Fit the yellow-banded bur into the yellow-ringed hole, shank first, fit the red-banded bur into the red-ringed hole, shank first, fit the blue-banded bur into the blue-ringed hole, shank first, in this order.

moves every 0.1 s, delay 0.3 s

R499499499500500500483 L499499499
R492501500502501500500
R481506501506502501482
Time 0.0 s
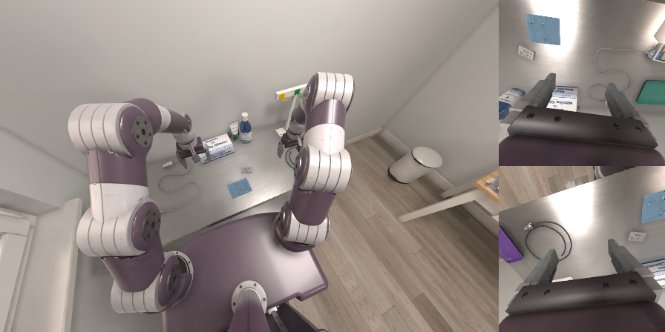C558 R550669377500600499406500466094e544557334 L445655353500600499406500466094e445551301

R469511502510503502500
R462516503513504503483
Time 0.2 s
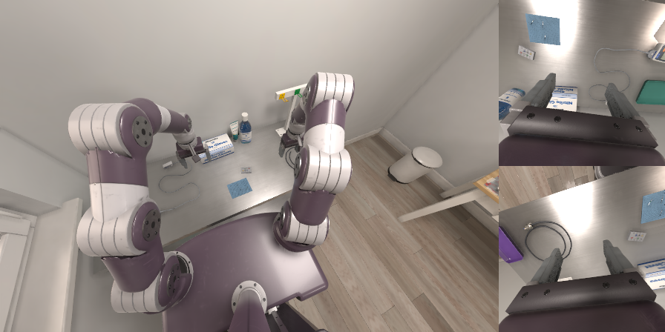C558 R550669377500600499406500467077e544557334 L445655353500600499406500466094e445551301

R456520504515506503500
R452523505517506504483
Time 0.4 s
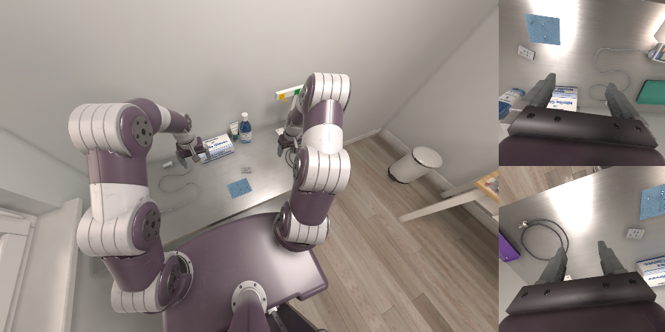C558 R545671377499600504405501468059e542557334 L445655353500600499406500466094e445551301

R453524504517506504500
R458524503517506503500
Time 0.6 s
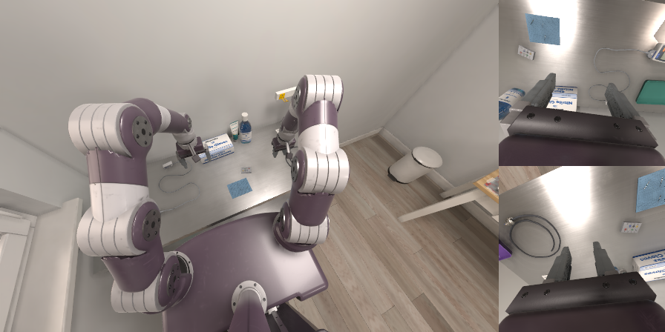C558 R537675378498599514404502472042e539558334 L445655353500600499406500466094e446551301

R461523502516506503484 L500499498
R462523502517505504500
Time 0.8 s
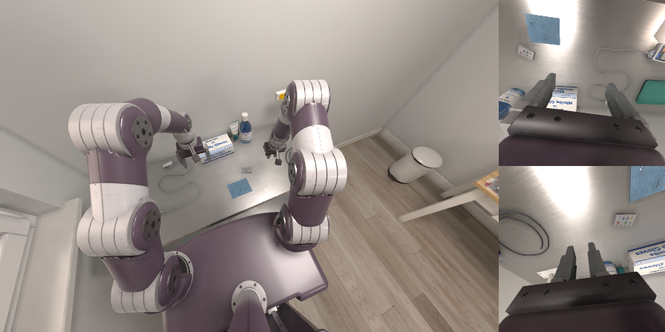C558 R527681380496597525403502476025e533561334 L445655353500600499406500466094e446551301

R463526502518506505500
R467525502517505504500
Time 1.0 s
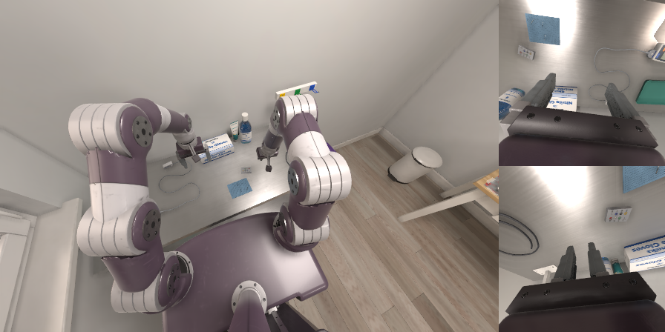C558 R519686380496593537402503481012e528568330 L445655353500600499406500466094e446551301

R473524501515505504500e477532502
R482518500512504503500e481526505 Le500500500
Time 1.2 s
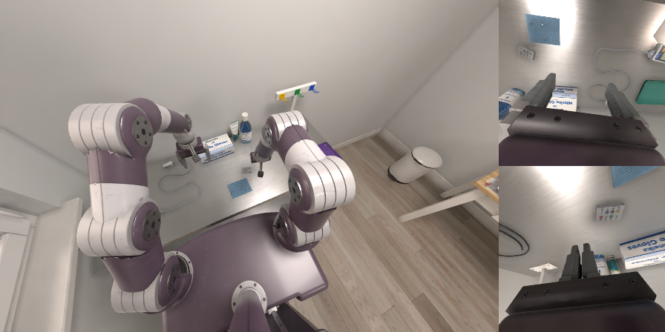C558 R512692381496588547401503485009e524576326 L445655353500600499406500466094e446551302

R489513499509502503500e487521502
R494507498506501502500
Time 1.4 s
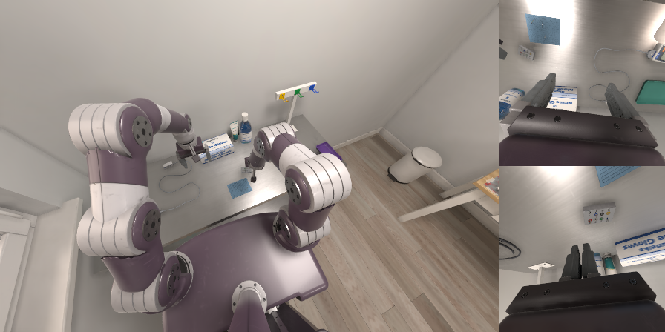C558 R505697382496582557401502490009e519584324 L445655353500600499406500466094e446551302

R497504498
hold
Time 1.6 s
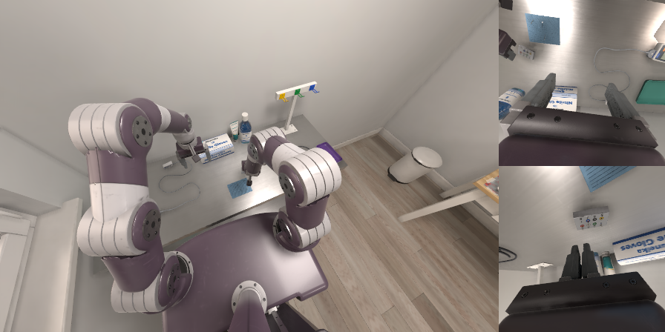C558 R502701382497577564400501493009e515589325 L445655353500600499406500466094e446551301

R500500499501500500500
hold
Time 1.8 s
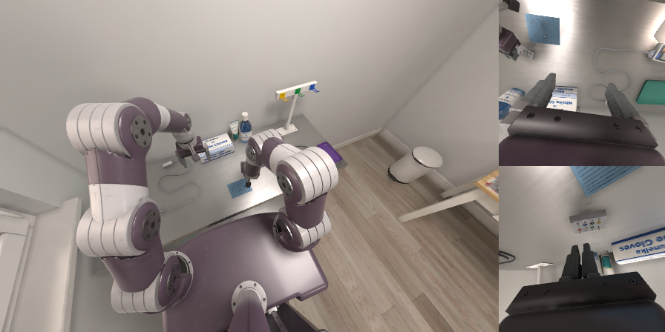C558 R501701382496575566400500494009e513592325 L445654353500600500406500466094e446551301

hold
hold
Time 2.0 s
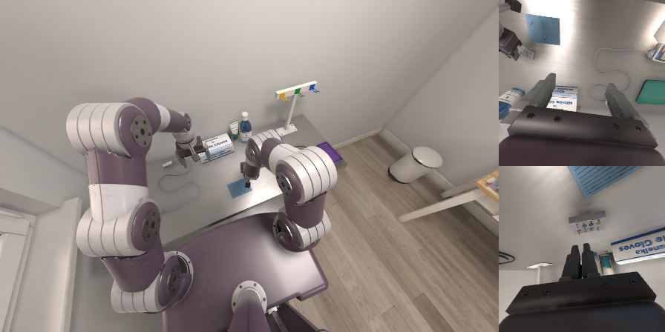C558 R501702382496575566400500494009e513592325 L445654353500600499406500466094e446551301

hold
R500498499
hold
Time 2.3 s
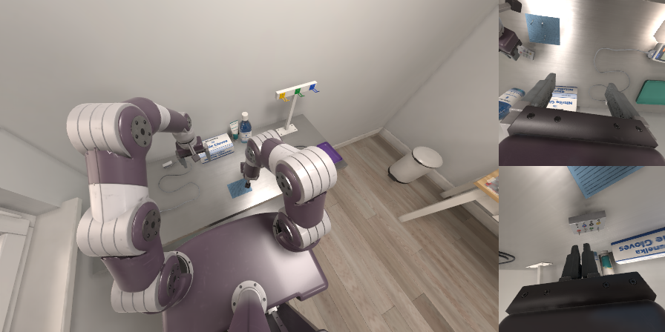C558 R501702382496574567400500494009e513593325 L445654353500600499406500466094e446551301

hold
hold
hold
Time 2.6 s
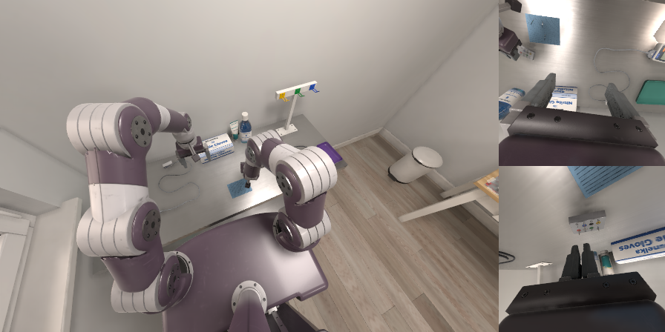C558 R501702382496574567400500494009e513592325 L445654353500600499406500466094e446551301

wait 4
R500507499
R500514499
R500513499
R501508499
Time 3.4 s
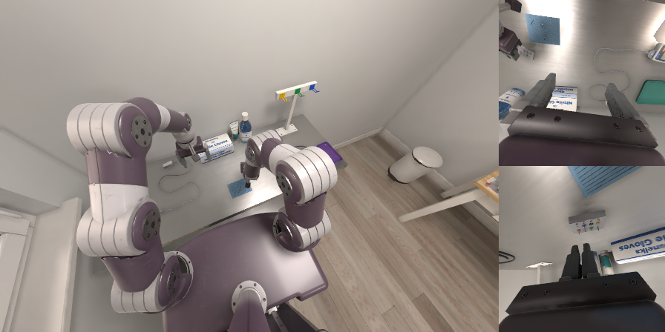C558 R501702382496574567400500494009e513592325 L445654353500600499406500466094e446551301

R501505498
R500503498
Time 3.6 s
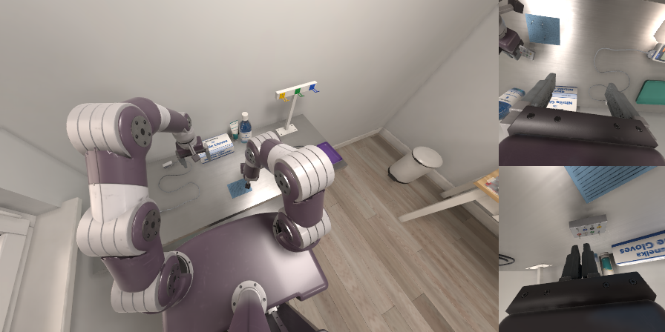C558 R501705382496574567400500494009e512595326 L445654353500600499406500466094e446551301

hold
hold
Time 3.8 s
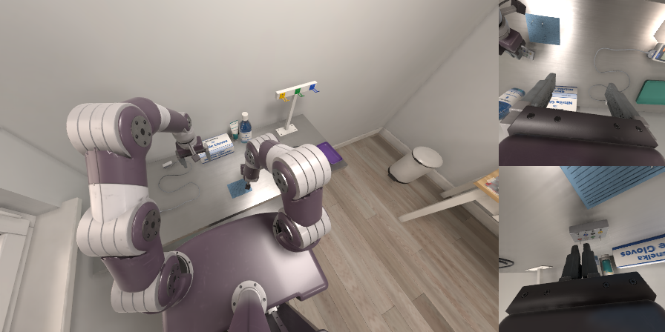C558 R501707382496574567400500494009e512597326 L445654353500600499406500466094e446551301

hold
R500499499500500500497
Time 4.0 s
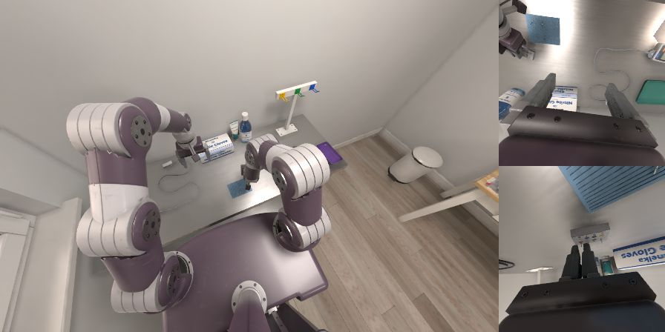C558 R501708382496574567400500494009e512598326 L445654353500600499406500466094e446551301

hold
R500499499500500500497
hold
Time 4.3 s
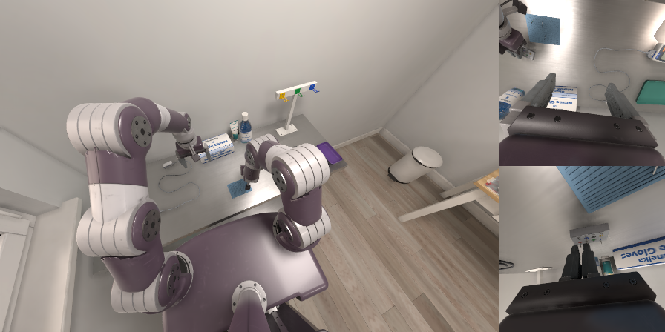C558 R501708382496574567400500494009e512598326 L445654353500600499406500466094e446551301

hold
hold
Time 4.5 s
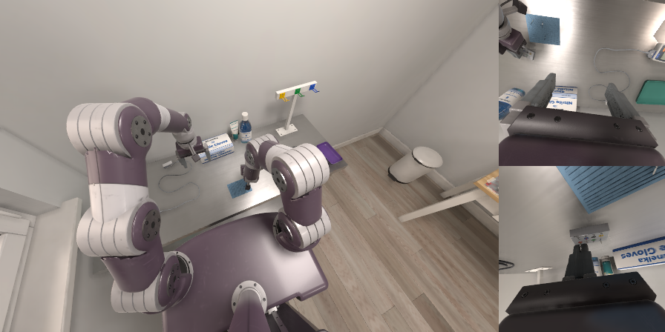C558 R501708382496574567400500494002e512598326 L445654353500600499406500466094e446551301

R501496499
R501493499
R500490499
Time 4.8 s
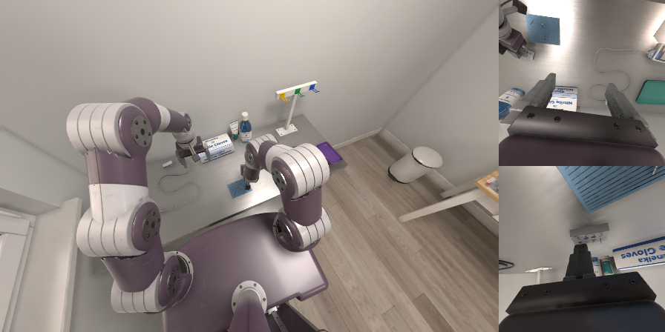C558 R501708382496574567400500494000e512598326 L445654353500600499406500466094e446551301

R499491499
R492493497
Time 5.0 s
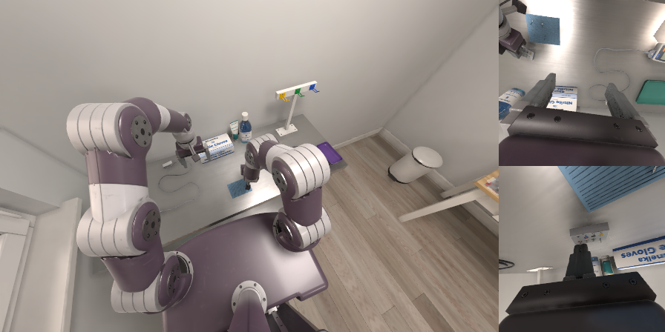C558 R501707382496574567400500494000e512598326 L445654353500600499406500466094e446551301

R486497494
R482500492
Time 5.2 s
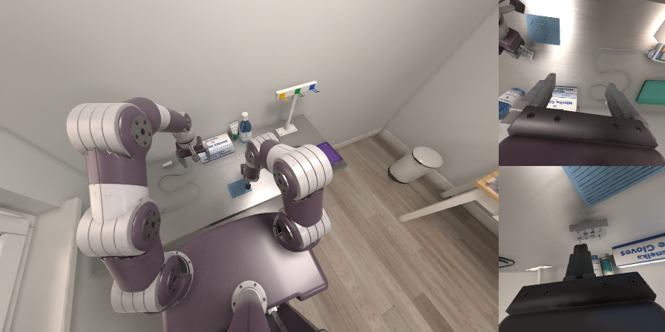C558 R501705382496574567400500494000e512596326 L445654353500600499406500466094e446551301

R482501491
R487500494
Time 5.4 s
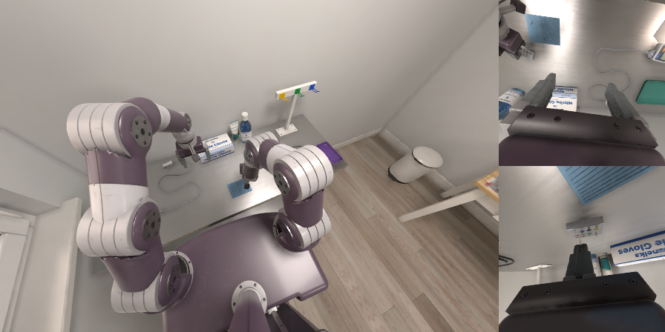C558 R499704381496574567400500494000e511595325 L445654353500600499406500466094e446551301

R493500496
R497500498
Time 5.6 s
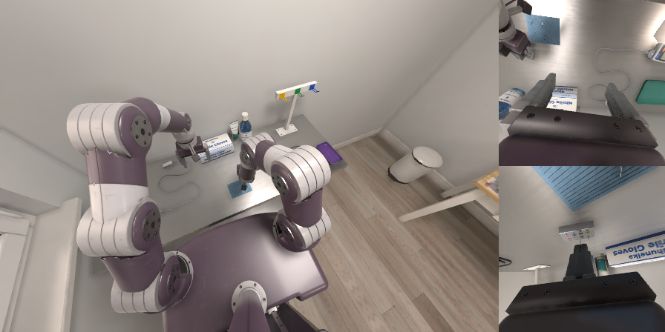C558 R496704380496574567400500494000e509595324 L445654353500600499406500466094e446551301

R499500499
hold
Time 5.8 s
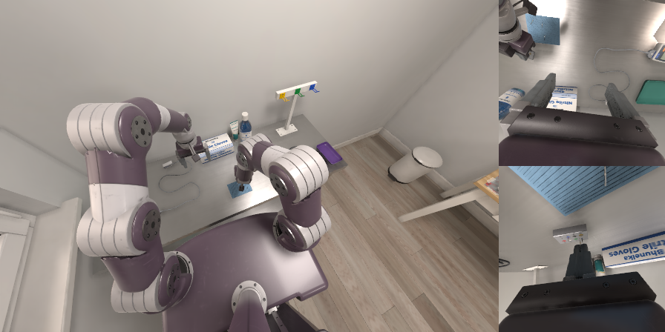C558 R493705379496574567400500494000e507595323 L445654353500600499406500466094e446551301

R500499499
hold
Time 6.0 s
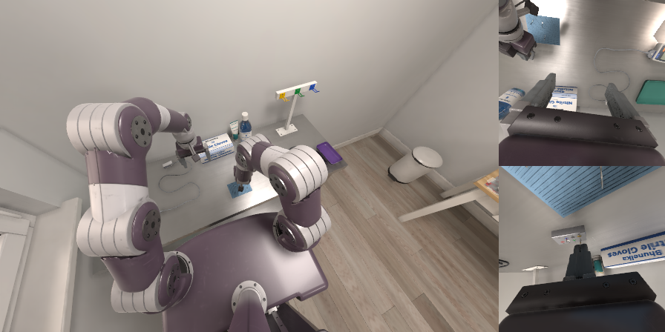C558 R493705378496574567400500494000e506595323 L445654353500600499406500466094e446551301

hold
R500499499
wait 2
R501500499
R501501499
R501501499
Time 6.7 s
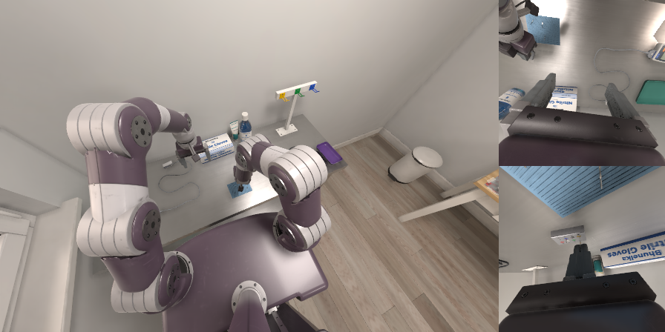C558 R492705378496574567400500494000e506595323 L445654353500600499406500466094e446551301

hold
R500500499
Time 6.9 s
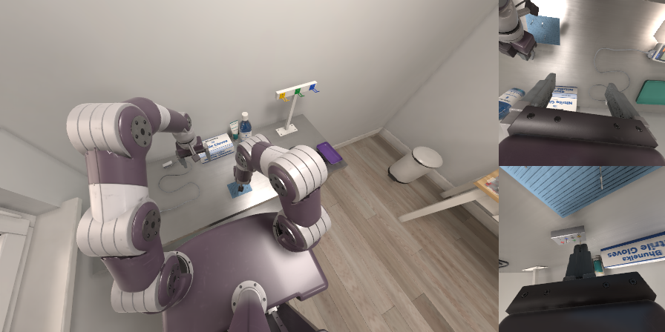C558 R493705378496574567400500494000e506595323 L445654353500600499406500466094e446551301

R500500499
R500500499
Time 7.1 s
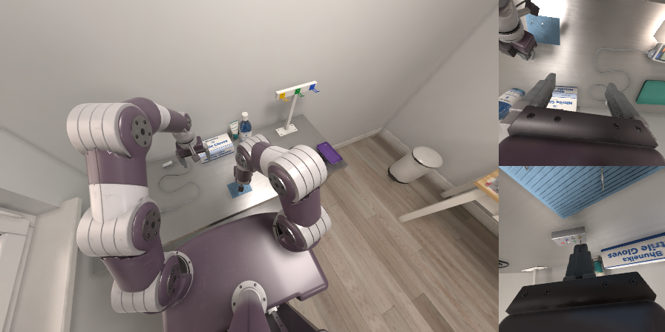C558 R493705378496574567400500494000e506596323 L445654353500600499406500466094e446551301

hold
R500500499
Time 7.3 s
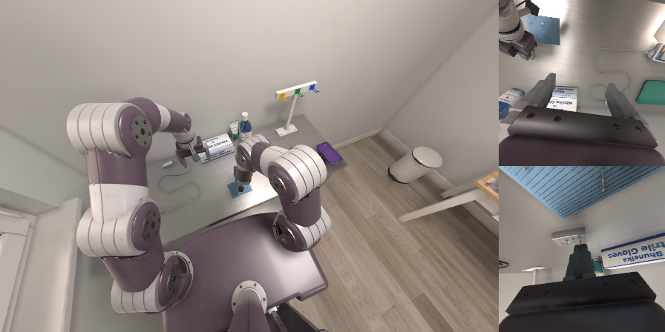C558 R493706378496574567400500494000e506596323 L445654353500600499406500466094e446551301

R500501499
hold
hold
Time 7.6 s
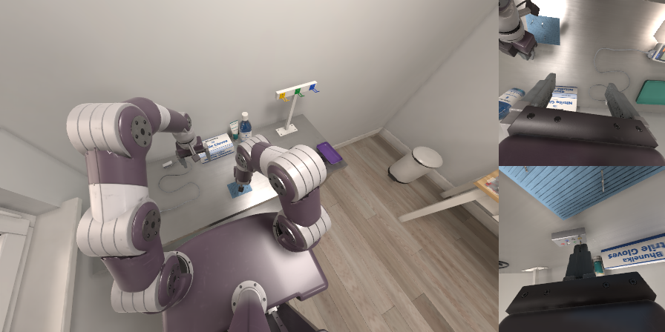C558 R493706378496574567400500494000e506596323 L445654353500600499406500466094e446551301

hold
R501500500
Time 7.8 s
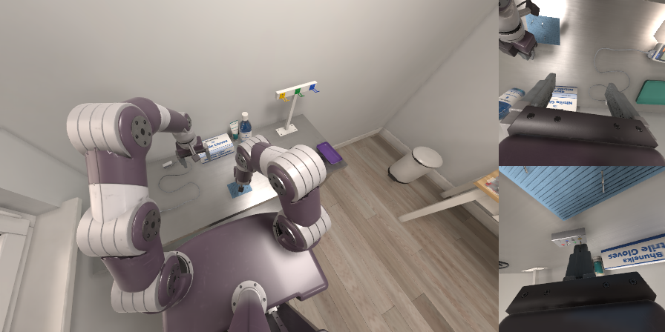C558 R493706378496574567400500494000e506596323 L445654353500600499406500466094e446551301

R501502500
R500503499
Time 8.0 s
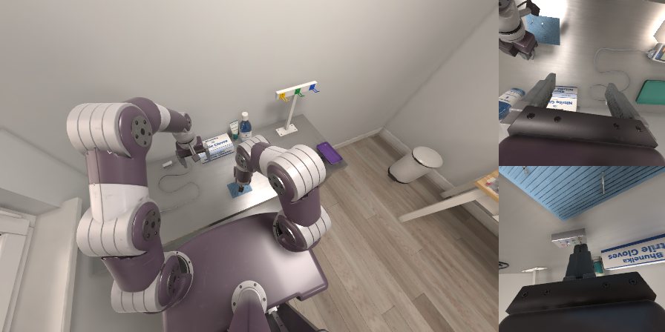C558 R493706378496574567400500494000e506597323 L445654353500600499406500466094e446551301

R500502499
R500501499
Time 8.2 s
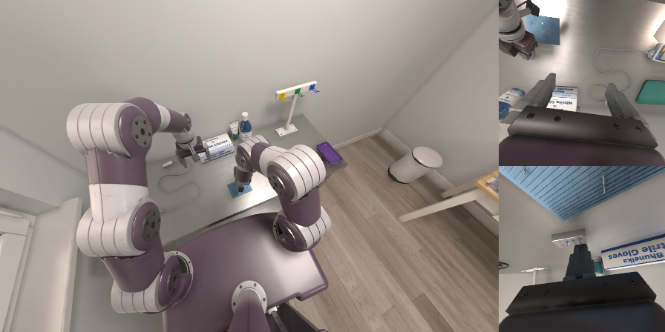C558 R493707378496574567400500494000e506597324 L445654353500600499406500466094e446551301

hold
R500500499
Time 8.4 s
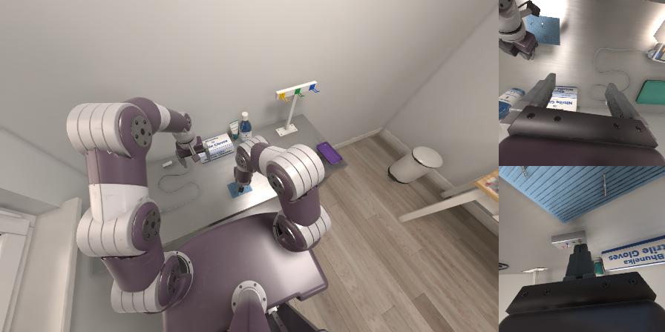C558 R493707378496574567400500494000e505598324 L445654353500600499406500466094e446551301

hold
hold
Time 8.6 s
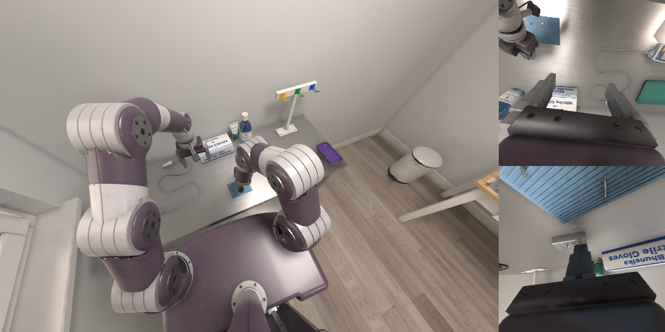C558 R493708378496574567400500494000e505598324 L445654353500600499406500466094e446551301

R500500499500500500510
R500500499500500500509
hold
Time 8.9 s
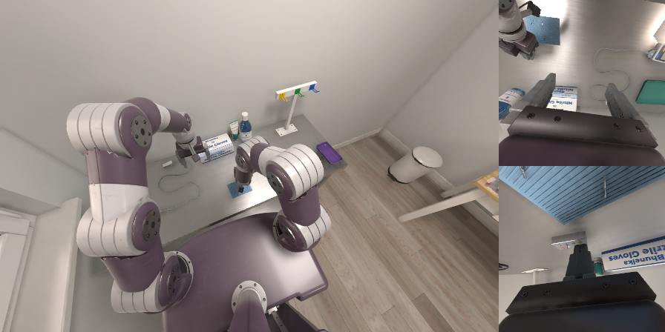C558 R493708378496574567400500494000e505598324 L445654353500600499406500466094e446551301

hold
hold
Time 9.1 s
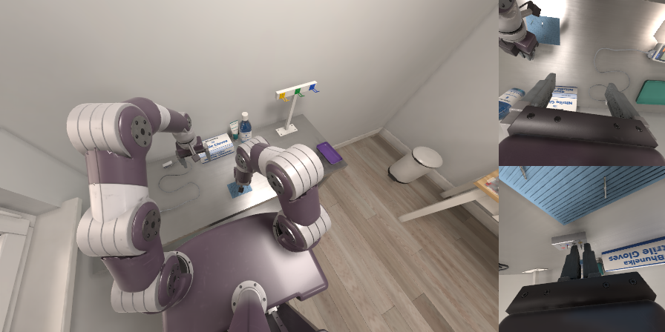C558 R493708378496574567400500494010e505598324 L445654353500600499406500466094e446551301

hold
R500496499
R500494499
R500492499
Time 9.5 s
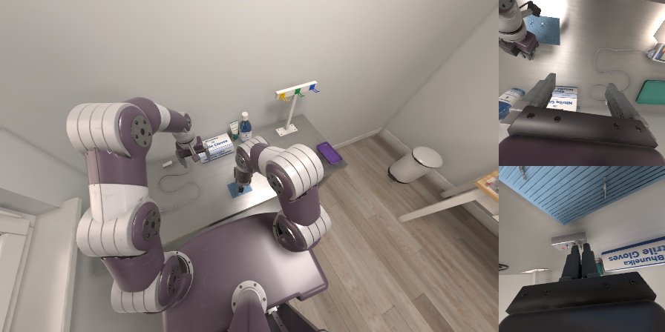C558 R493708378496574567400500494009e505598324 L445654353500600499406500466094e446551301

R501492499
R506494500
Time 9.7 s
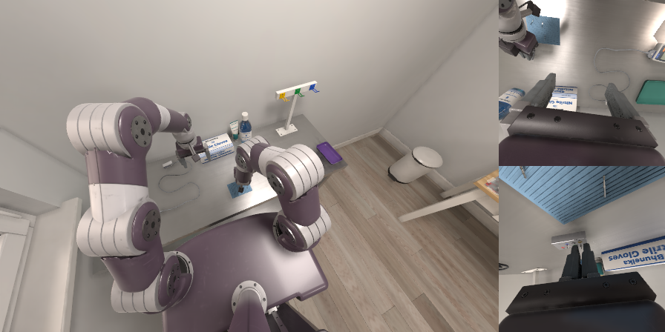C558 R493707378496574567400500494009e505598324 L445654353500600499406500466094e446551301

R510496500
R512498500
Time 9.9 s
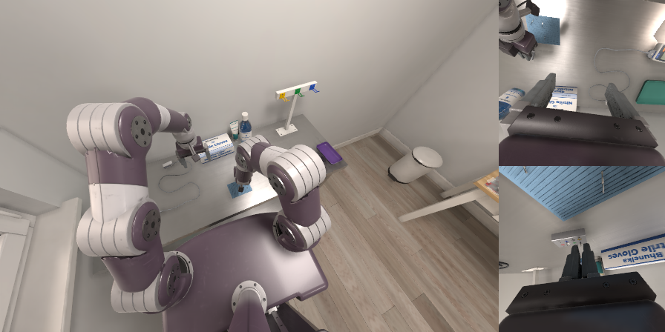C558 R493706378496574567400500494009e506596323 L445654353500600499406500466094e446551301

R512499501
R509500501
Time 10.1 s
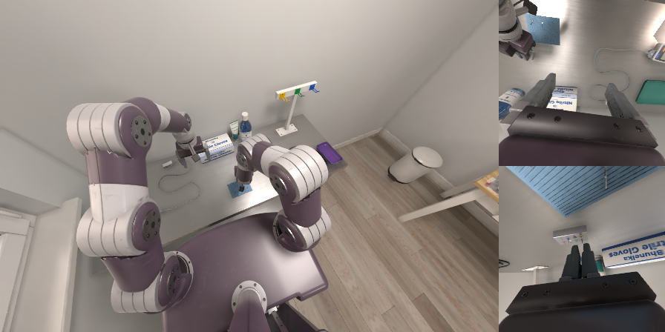C558 R494705378496574567400500494009e506595323 L445654353500600499406500466094e446551301

R505501500
R503501499
